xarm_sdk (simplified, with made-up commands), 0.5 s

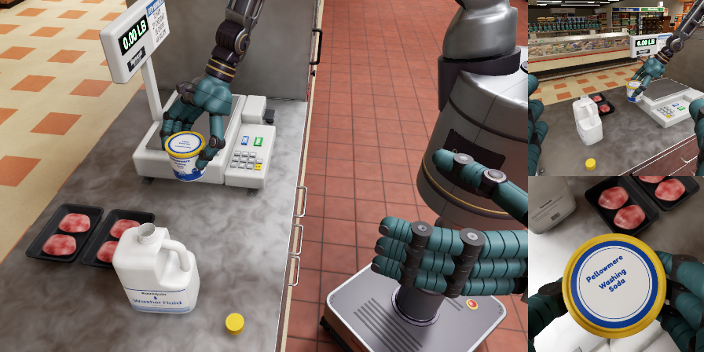R 701 -553 219, 57 8 -82, 15 -99 1, 97, tips 0 -66 231, 37 54 234, 0 60 234, -37 51 234. L 616 120 516, 30 -95 -7, -95 -30 -4, 202, tips 0 120 232, 37 -117 234, 0 -117 234, -37 -117 234. Camera 1040 294 921, -44 -60 -67, -81 59 0
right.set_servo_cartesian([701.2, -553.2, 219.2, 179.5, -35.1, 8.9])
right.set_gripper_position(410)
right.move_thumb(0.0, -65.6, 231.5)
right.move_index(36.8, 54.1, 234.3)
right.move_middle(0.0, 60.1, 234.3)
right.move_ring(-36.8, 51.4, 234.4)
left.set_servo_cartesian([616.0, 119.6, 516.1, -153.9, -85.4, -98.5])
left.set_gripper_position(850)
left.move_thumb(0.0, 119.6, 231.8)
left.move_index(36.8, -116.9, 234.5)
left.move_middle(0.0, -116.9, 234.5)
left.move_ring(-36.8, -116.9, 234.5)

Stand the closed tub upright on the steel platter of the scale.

right.set_servo_cartesian([656.4, -624.4, 245.7, 180.1, -35.7, 6.1])
right.set_gripper_position(348)
right.move_thumb(0.0, -46.1, 228.7)
right.move_index(36.9, 42.5, 232.4)
right.move_middle(0.0, 49.6, 233.2)
right.move_ring(-36.9, 39.9, 232.5)
left.set_servo_cartesian([616.9, 119.1, 515.6, -153.4, -85.5, -98.9])
